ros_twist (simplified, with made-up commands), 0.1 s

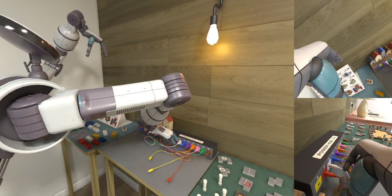R 763 -256 42, 47 -12 -88, 0 -99 13, 7, tips 24 39 133, 26 78 136, 9 54 93. L 544 251 647, 0 0 -100, -100 0 0, 119, tips 21 14 152, 30 -130 154, 6 -130 154. Base. Camera -18 -770 570, 71 67 -22, 69 -73 -2

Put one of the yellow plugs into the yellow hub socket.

right_twist: {linear: {x: -0.122, y: -0.022, z: 0.012}, angular: {x: 0.07, y: 0.05, z: -1.25}}
right_gripper: {position: 0.007}
right_thumb: {thumb_x: 0.000, thumb_y: 0.000, thumb_z: 0.000}
right_index: {index_x: 0.000, index_y: 0.000, index_z: 0.000}
right_middle: {middle_x: 0.000, middle_y: 0.000, middle_z: 0.000}
left_twist: {linear: {x: 0.000, y: 0.000, z: 0.000}, angular: {x: 0.00, y: 0.00, z: 0.00}}
left_gripper: {position: 0.119}
left_thumb: {thumb_x: 0.000, thumb_y: 0.000, thumb_z: 0.000}
left_index: {index_x: 0.000, index_y: 0.000, index_z: 0.000}
left_middle: {middle_x: 0.000, middle_y: 0.000, middle_z: 0.000}
cmd_vel: {linear: {x: 0.000, y: 0.000}, angular: {z: 0.00}}
